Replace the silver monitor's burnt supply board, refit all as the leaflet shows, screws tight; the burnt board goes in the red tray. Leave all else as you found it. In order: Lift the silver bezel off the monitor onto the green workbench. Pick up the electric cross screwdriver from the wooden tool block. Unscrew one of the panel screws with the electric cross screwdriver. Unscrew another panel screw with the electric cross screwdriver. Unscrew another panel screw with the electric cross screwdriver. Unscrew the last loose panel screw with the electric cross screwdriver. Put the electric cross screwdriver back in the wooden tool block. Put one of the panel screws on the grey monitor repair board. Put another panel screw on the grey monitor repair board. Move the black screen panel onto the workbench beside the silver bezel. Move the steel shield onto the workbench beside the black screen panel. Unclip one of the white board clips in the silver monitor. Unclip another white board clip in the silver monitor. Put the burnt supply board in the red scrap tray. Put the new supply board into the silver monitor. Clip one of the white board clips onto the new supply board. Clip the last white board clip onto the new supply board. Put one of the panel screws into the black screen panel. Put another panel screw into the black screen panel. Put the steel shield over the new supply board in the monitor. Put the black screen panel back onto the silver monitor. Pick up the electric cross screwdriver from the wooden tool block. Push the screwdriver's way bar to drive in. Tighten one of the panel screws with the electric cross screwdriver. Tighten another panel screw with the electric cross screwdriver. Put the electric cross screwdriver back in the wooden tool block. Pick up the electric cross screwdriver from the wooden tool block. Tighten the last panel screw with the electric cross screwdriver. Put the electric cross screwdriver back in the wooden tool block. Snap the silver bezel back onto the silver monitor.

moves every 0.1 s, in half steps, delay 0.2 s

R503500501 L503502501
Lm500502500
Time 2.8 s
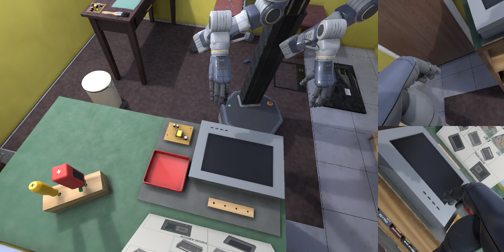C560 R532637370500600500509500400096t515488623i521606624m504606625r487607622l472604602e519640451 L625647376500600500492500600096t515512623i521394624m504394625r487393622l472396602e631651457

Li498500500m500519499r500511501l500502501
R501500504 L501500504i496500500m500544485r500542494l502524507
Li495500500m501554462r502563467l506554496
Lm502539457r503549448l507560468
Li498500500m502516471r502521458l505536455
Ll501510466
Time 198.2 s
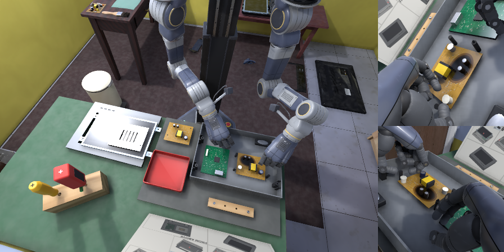C560 R542671331545589494522483404015t515532625i524562625m506562625r490540566l478539560e487661426 L577672314500600500568500573011t518472606i518434608m506456574r490460567l479461560e593660395

R499520503 L498514501
hold
Rt497497501
Rt496496501
hold
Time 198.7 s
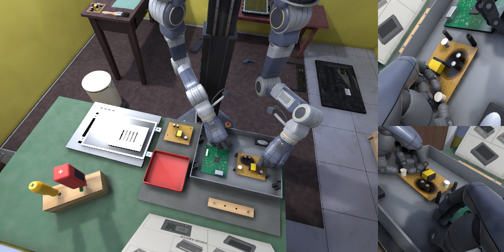C560 R541675332545589493521482404013t518534624i524562625m506562625r490540566l478539560e491659431 L576676314500600500568500573011t518472606i518434608m506456574r490460567l479461560e592660398

Rt495496501
Rt495495501
Rt494495501 L501500497
hold
Rt493494501
hold
Rt492493501
Lt500495500i500505500
Rt492493501 L500504500
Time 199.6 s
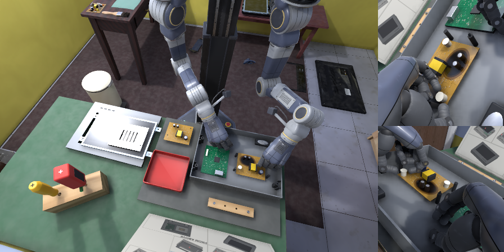C560 R541674332545589493521482404014t517533624i524562625m506562625r490540566l478539560e491660430 L577676313500600500568500573011t518472606i518434608m506456574r490460567l479461560e592660398

Li501505500
Rt492492501 Lt500498500i500501500
Rt491492501
Lt500498500
Rt491492501 Lt500497500i500500499
Rt491491501 Lt500502500i500502499
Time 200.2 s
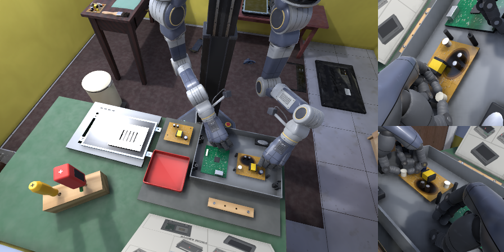C560 R542674332545589493521482404014t516533624i524562625m506562625r490540566l478539560e491660430 L577676313500600500568500573003t518465607i518438608m506456574r490460567l479461560e592660398

Lt500499498i501505498m500500499r500500498l500500499
R500518500 Lt501495497i502508497m500500497r500500497l501500497
Rt490491502 Lt501493496i502509496r500500497
L501502502m500500497r500500497l501499497
Rt490490501 Lt501493497i501508496m500500497r500500497
Lm500500497r500500497l500500498
Lt500494498m500500497r500500497l500500498
Rt490489501 Lm500500497l500500498
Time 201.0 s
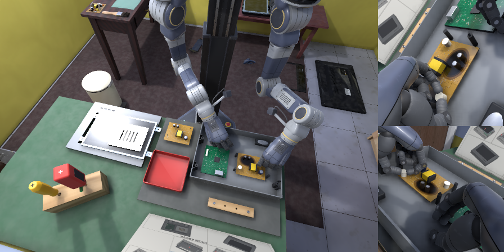C560 R542674332546589493521482404014t516533624i524562625m506562625r490540566l478539560e491660430 L577676313500600500568500573001t518464605i519440608m506456569r490460562l479460555e592660398

Rt489489501 Lm500500497r500499497l500499498
Lt501489494i502513493l500499498
L500498500t502484491i503517490m500499498
Rt489488501 L500494500i503518489r500499499l500499499
L502488499t502484491l500499499
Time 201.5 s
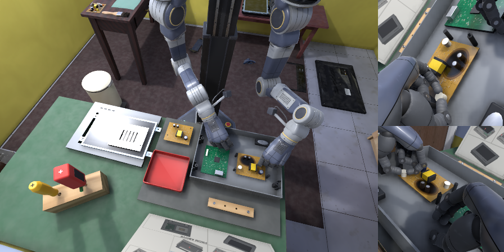C560 R542674332546589493521482404014t516533624i524562625m506562625r490540566l478539560e491660430 L577676313500600500568500573001t518464605i518440608m507456565r490459558l478459552e592660398

L502482499i504519488m500500499r500499499
Rt489488501 L501484502r500499499
L499490503501500502500
L498490501
Rt489487501 L497488499
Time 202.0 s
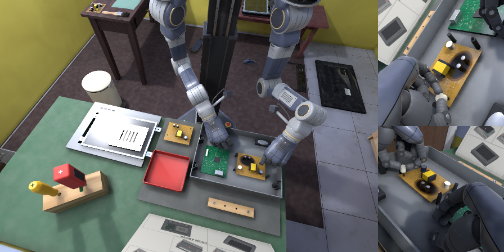C560 R542674332546589493521482404014t515532624i524562625m506562625r490540566l478539560e491660430 L577673313500600500568500574001t518464606i518441608m507455563r490458556l478458551e593660396

L498490501
L498494501
L500498500
hold
Rt489486501
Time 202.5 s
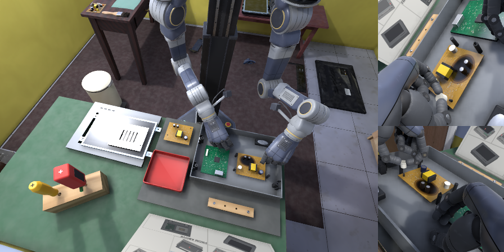C560 R542674332546589493521482404015t515532624i524562625m506562625r490540566l478539560e491660430 L577670313500600500568500574001t518464606i518441608m507455563r490458556l478458551e593660395

hold
hold
L498502501
L496502501
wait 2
Rt489486501
hold
L497502503t502485491i504517488r499499499
L483502517501502497500t502487493i504515490
L463502532501506497500t502489494i503514491
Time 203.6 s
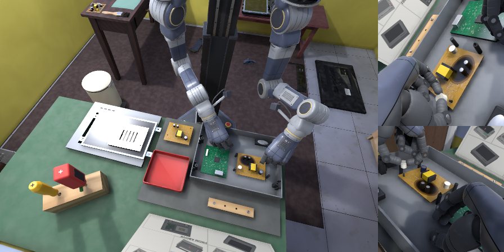C560 R542674332546589493521482404015t515532624i524562625m506562625r490540566l478539560e491660430 L577670313500600500568500574001t518464606i518441608m507455563r490458556l478458551e593660395

L447500547501508497500t502490495i503513492
L440500553503510497500i502512493
L449498546504508499500t501491496i501511493
L463500532502506499500
L481502518t500491496i502510494
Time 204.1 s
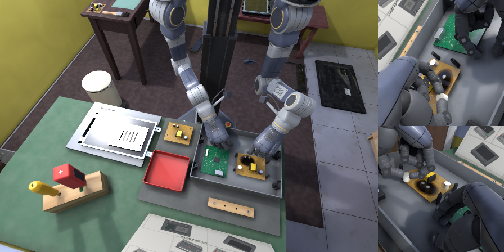C560 R542674332546589493521482404015t515532624i524562625m506562625r490540566l478539560e491660430 L566669323502600501572498570001t518464606i519441608m507455563r490457556l478458551e591661401

L494502506
hold
Lt501491495
L498506501502500499500
L498522501506500494500
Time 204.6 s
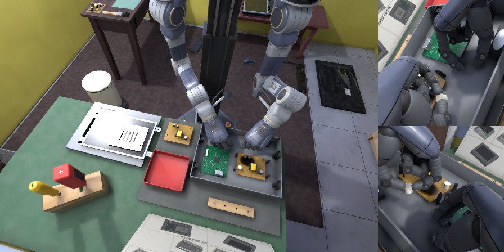C560 R542674332546589493521482404015t515532624i524562625m506562625r490540566l478539560e491660430 L561669327502600502574497568001t518465607i518442608m507455563r490457556l478458551e590661403

L496538501509502490500
L496540501506502494500
L498532501
L499518503i502509495
L501506502
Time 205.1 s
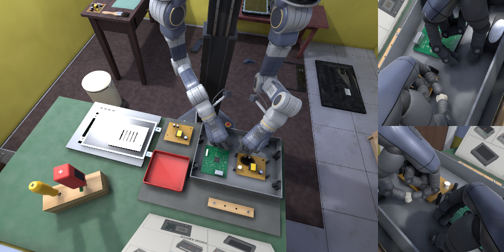C560 R542674332546589493521482404015t515532624i524562625m506562625r490540566l478539560e491660430 L561675328507599507574490567002t518465607i518442608m507455563r490457556l478458551e590661404

hold
hold
Lt500493496i501507496
Lt500498499i500502499
Lt500501500i500499500
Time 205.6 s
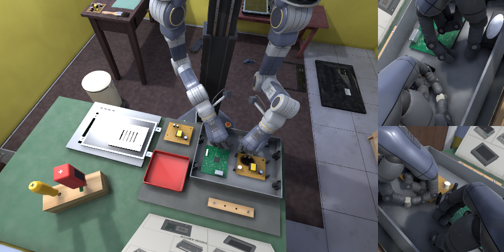C560 R542674332546589493521482404015t515532624i524562625m506562625r490540566l478539560e491660430 L561677328507600507574490567001t518465607i519442608m507455563r490457556l478458551e589661405

Lt500502500i500498500
Lt500504500i500496500
Lt500505500i500495500
Li499495500m500501505r500502504l501502503
Lm500502507r500501504l500501503
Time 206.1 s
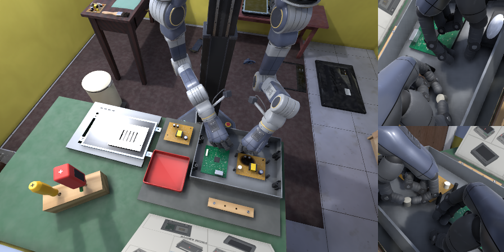C560 R542674332546589493521482404015t515532624i524562625m506562625r490540566l478539560e491660430 L561677328507600507574490567005t518467607i519439608m507455563r490457556l478458551e589661405

Lm500501507r500502507l501502505
Lm500500506l500501503
Lr500500503
Lm500499503r500500502l500500502
L500498500r500500502
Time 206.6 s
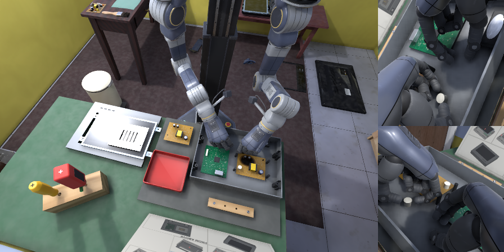C560 R542674332546589493521482404015t515532624i524562625m506562625r490540566l478539560e491660430 L561677328507600507574490567010t518471607i518434608m507457571r490460563l478461556e589661405

L499474498t499500500r500500502l501500502
L496450495500496500500
Rt490486501 L491454480498484501500l501500501
L485472465496472501500e512494464
L483488457494466502500l500500501
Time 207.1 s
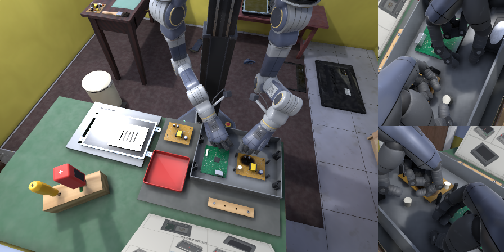C560 R542674332546589493521482404015t515532624i524562625m506562625r490540566l478539560e491660430 L561671327507600507573490568011t517471607i518434608m507456574r490459565l479461559e590661401

Rt490486502 L482496455495464504500
L479498454495466504500
L479498454494466502500
L480498456492466503500
Rt490486501 L481498458492466503500
